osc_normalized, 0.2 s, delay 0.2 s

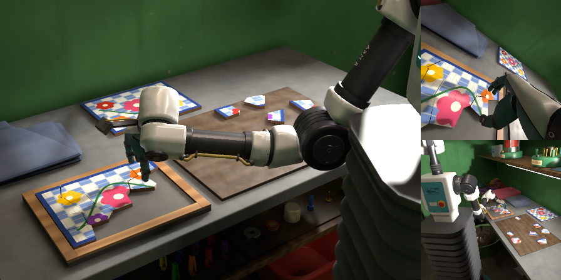R 518 -323 917, 2 -5 -100, 31 -95 5, 56, tips 15 11 124, 24 82 125, 7 83 126, -10 40 66, -21 39 59. Base. Camera 446 771 1599, -6 -87 -49, -100 8 -1

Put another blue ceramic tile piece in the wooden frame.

[-0.070, -0.111, 0.013, 0.013, 0.006, 0.365, -0.25, 0.000, 0.000, 0.000, 0.000, 0.000, 0.000, 0.000, 0.000, 0.000, 0.000, 0.000, 0.000, 0.000, 0.000, 0.000, 0.000, 0.000, 0.000]
